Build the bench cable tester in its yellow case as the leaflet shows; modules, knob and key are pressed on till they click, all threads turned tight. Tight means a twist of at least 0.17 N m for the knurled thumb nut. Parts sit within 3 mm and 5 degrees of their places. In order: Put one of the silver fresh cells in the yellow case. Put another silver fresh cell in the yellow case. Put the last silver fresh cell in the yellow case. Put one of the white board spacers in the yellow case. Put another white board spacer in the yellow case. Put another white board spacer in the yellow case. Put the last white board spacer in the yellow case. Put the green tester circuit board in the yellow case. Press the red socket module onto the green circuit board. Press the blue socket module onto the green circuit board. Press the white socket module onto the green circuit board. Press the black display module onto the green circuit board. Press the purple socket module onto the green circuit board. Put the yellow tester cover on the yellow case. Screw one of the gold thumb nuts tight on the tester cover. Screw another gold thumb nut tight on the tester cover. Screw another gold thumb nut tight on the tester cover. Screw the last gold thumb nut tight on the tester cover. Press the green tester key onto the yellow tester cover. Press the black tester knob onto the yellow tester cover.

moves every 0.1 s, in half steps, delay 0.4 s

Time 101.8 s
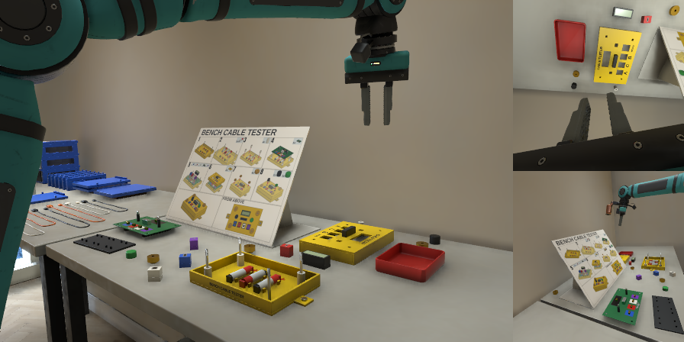C507 R560502436506597524403500526025

hold
hold
hold
R500502500499508498500
R500506500497516499500
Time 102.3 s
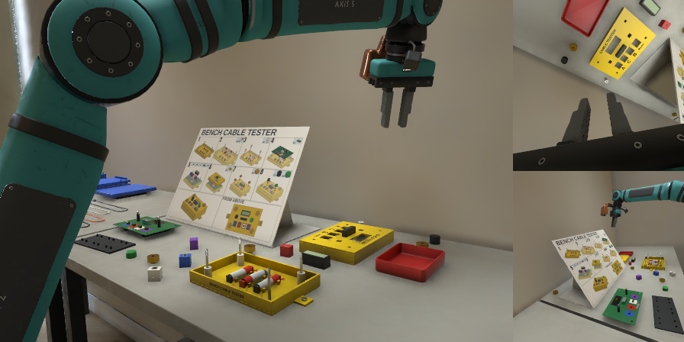C507 R569504444498596529400500495025

R498514501494530500500
R495524504490546501500
R487536507484564503500
R476544510482576504500
R464550513479584507500
R457552517480588509500
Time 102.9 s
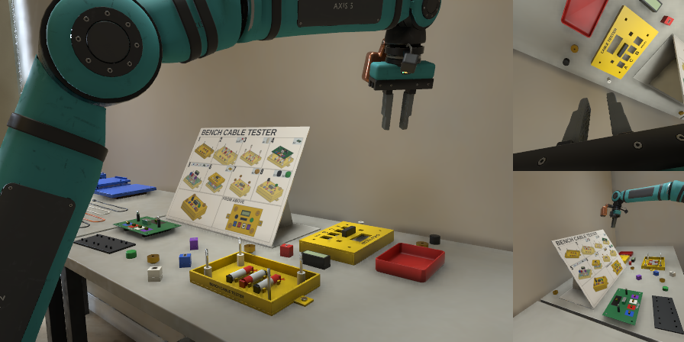C507 R570505444501596527400500506025

R456556520479590514500
R457556523483590517500
R459556527485588518500
R461554528488588519500
R465554533491588522500
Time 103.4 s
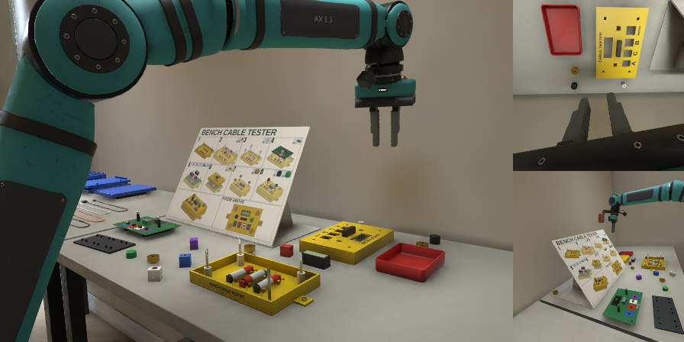C507 R564516447507599511420499560025

R473552539493590524500
R488550544497590522500
R501548551499590522500
R512548557504590522500
R519546561505590521500
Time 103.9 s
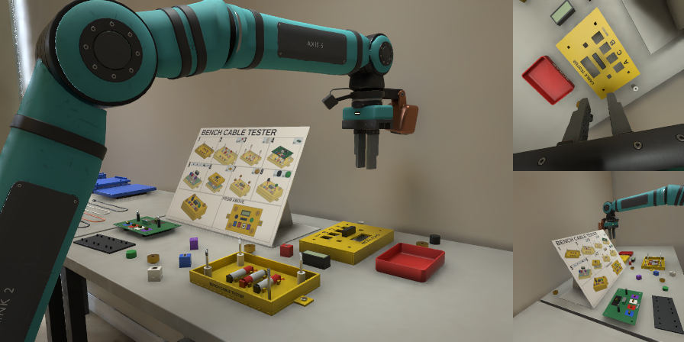C507 R556528453496600499473499596025

R524546564509590520500
R525546565510590518500
R525550565514588516500
R524556562514582514500
R517566549512566511500
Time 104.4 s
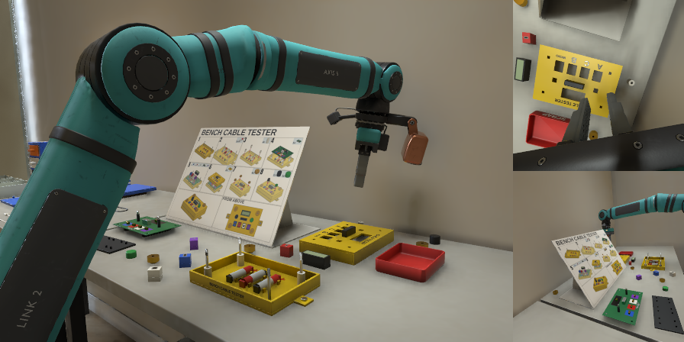C507 R557539465481598508539500592025

R513570536511548507500
R505560520507528502500
R501544510504516501500
R499522503
R498508501
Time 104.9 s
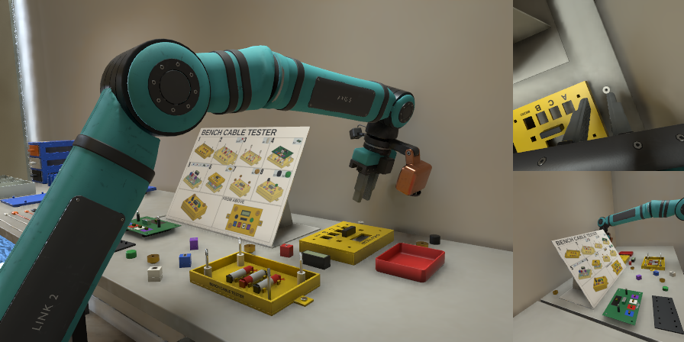C507 R563552478481594528584501555025

hold
hold
R499510498
R499522498
R499532496
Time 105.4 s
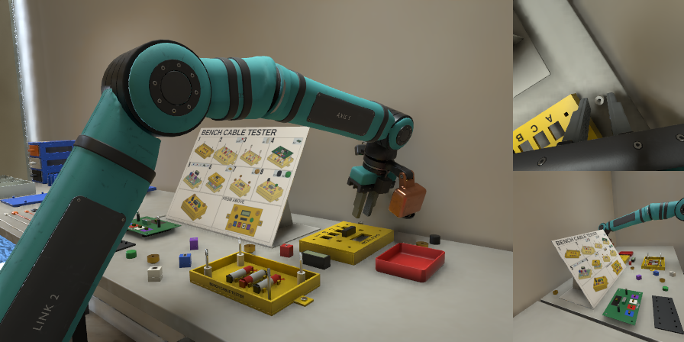C507 R563560480483593532589500546025

R499532498
R499522498
R497510499500500500485
hold
hold
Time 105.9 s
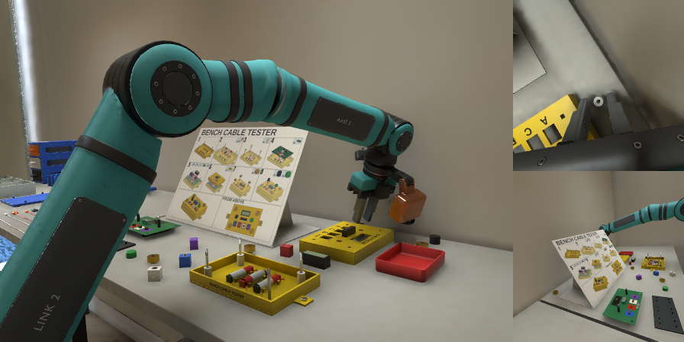C507 R563564480483593532589500546025

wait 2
R499488498
R499478498
R497462497
R493448492
R479432471500498500500
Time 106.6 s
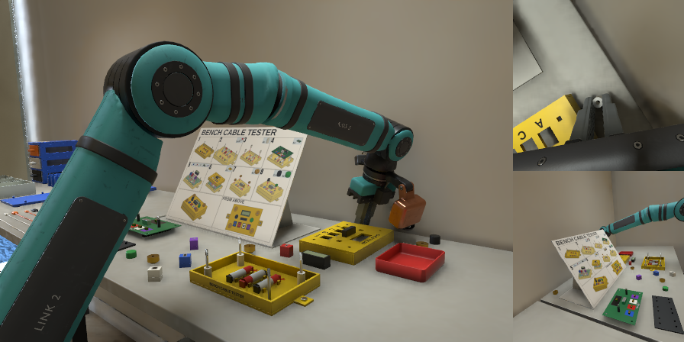C507 R563566480483593532589500546012

R464420445
R442426412500494500500
R427442388500490500500
R417466372500486500500
R413482367500486500500
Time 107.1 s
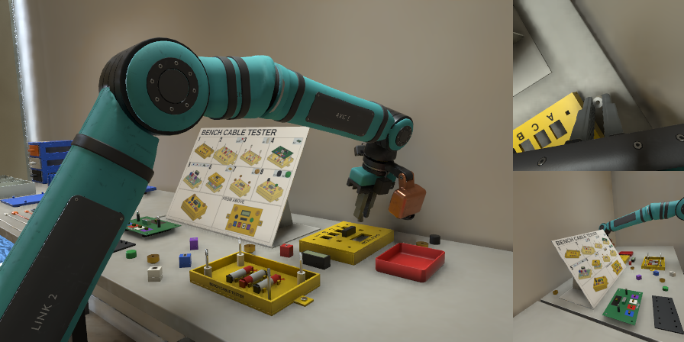C507 R561557477483593532589500547012

R411494366500486500500
R411498366498486501500
R411498366498484501500
R411498366497484499500
R411498366497484499500
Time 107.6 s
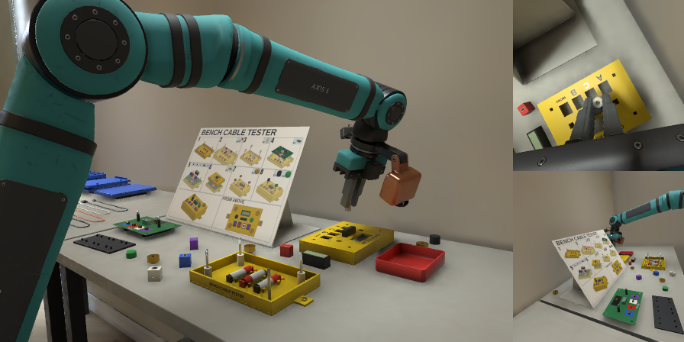C507 R546547453481593531585499553012

R411498366498484501500
R411498366498484501500
R411498366498486501500
R411498368498486501500
R414500371498486501500
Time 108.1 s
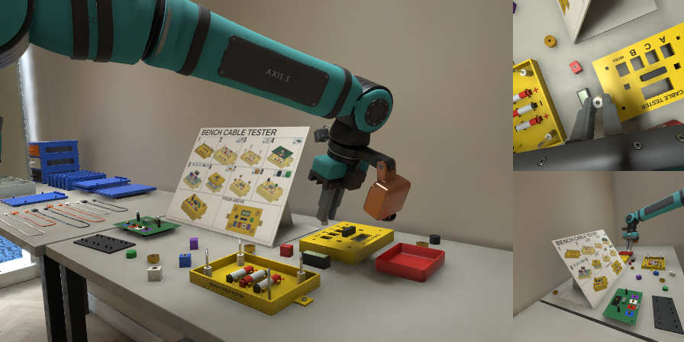C507 R527547425478593529578499562012

R424502385498484501500
R437504404499486498500
R455506433
R473508459
R486506479498498501500
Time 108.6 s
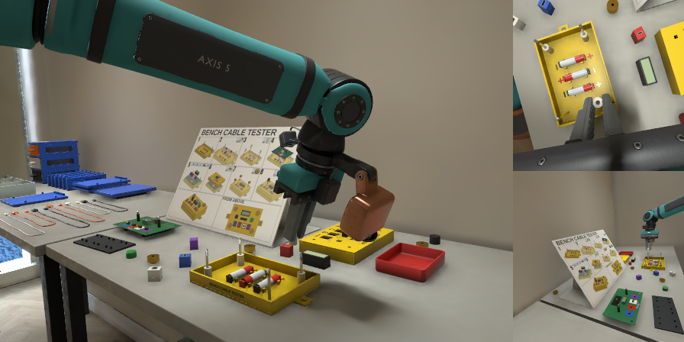C507 R509548397475593526572500570012

hold
hold
hold
R500502500
R499506498
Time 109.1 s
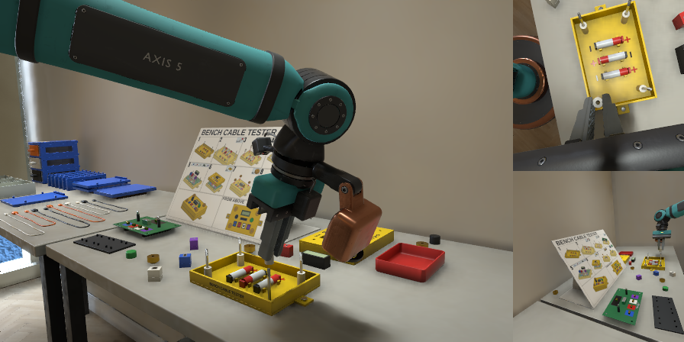C507 R501549385474593525568499573012

R499508498
R499506498
R500506500
R498508501
R498512501
R497518499
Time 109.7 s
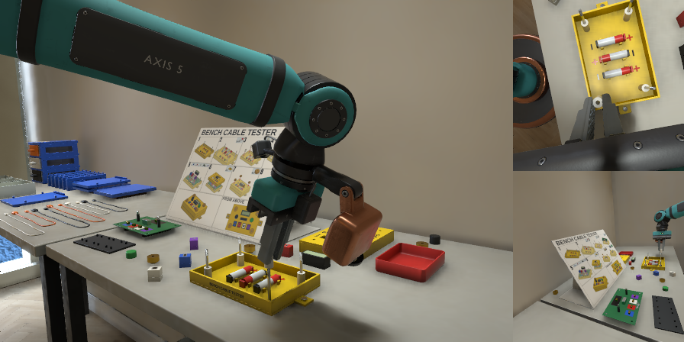C507 R501551385474593524568500574012

R497520499
R497518499
hold
hold
hold
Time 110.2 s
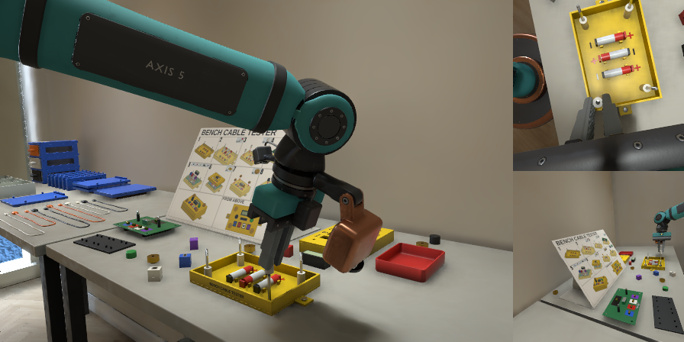C507 R501554385474593524568500574012

R497508499
R497518499
R497534499
R500544500
R500544500
R500534500
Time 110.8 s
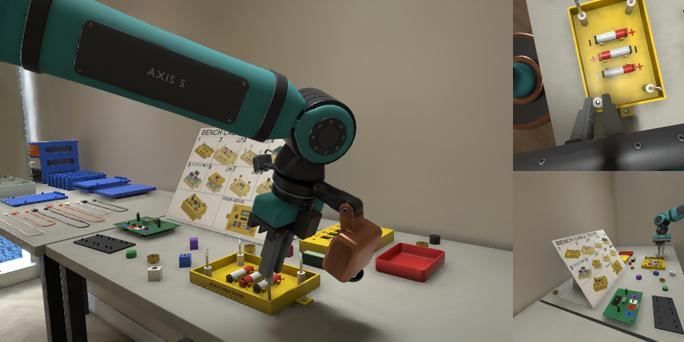C507 R501556385474593524568500574012

R497520499
R497508499500500500504
hold
R497498499
R497486499
